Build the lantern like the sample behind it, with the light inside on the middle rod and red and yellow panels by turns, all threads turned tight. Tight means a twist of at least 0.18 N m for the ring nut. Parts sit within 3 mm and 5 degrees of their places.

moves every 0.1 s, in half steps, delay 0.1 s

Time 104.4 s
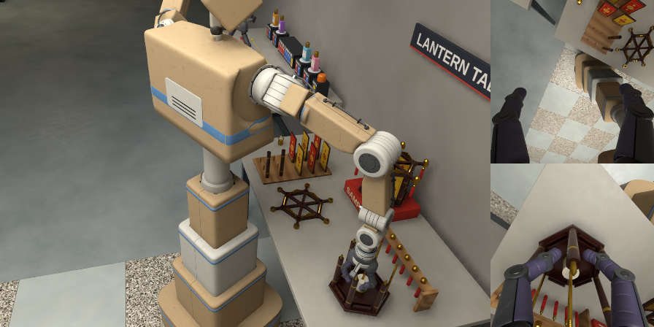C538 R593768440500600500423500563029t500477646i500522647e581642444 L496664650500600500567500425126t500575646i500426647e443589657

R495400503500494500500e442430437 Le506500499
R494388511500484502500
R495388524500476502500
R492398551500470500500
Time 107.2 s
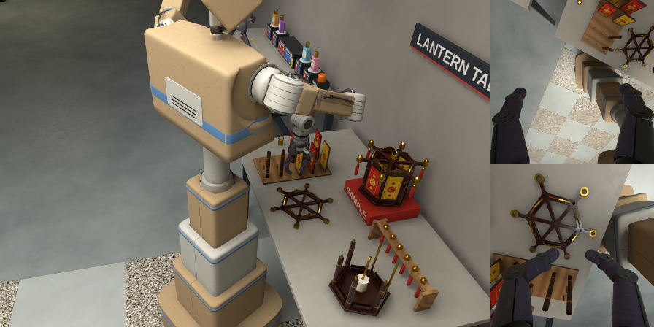C538 R555752564500600499410499456036t500474646i500526647e583657528 L495664651500600500566500425126t500575646i500426647e443589657

R472520551502488500500
R486510523
R497502505502498500500
hold
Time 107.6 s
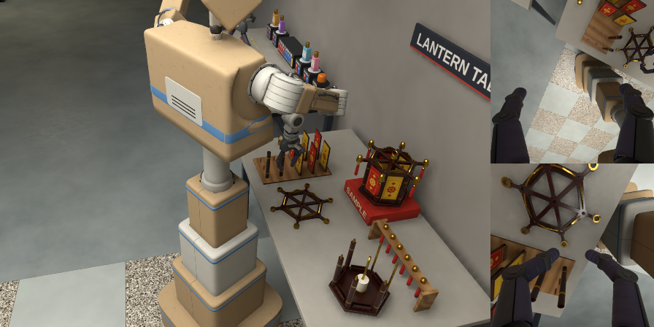C538 R549757576499600499415499448036t500474646i500526647e574660537 L495664651500600500567500425126t500575646i500426647e443589657

hold
hold
hold
R501496494
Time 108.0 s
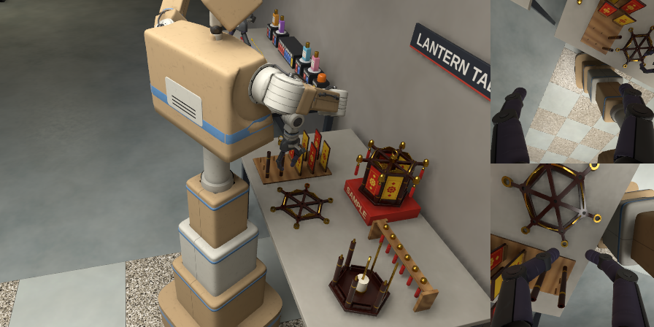C538 R549757576500600500415499448036t500474646i500526647e574660537 L495664651500600500566500425126t500575646i500426647e443589657

R503498493
hold
hold
hold
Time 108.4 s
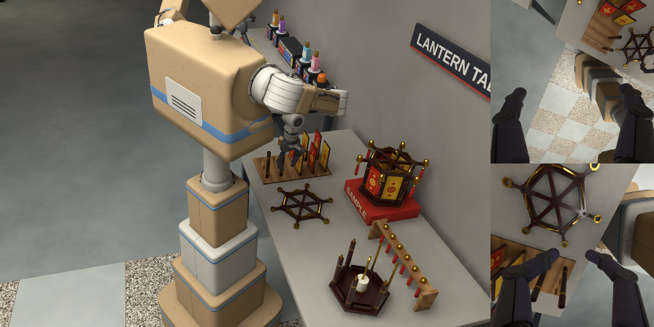C538 R550757576500600500415500448036t500474646i500526647e574660537 L495664651500600500567500425126t500575646i500426647e443589657

B500501501
B504507509
B511520525
B517534542
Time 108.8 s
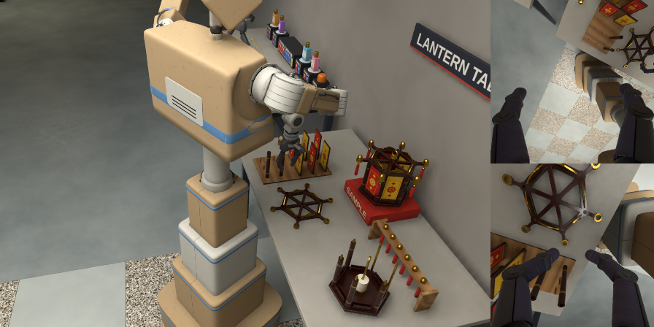C538 R549757578499600500416500446036t500474646i500526647e574660539 L493664652500600500568500427126t500575646i500426647e441589657

B521542552
R491496508 B521543554
B519537546
B512524530
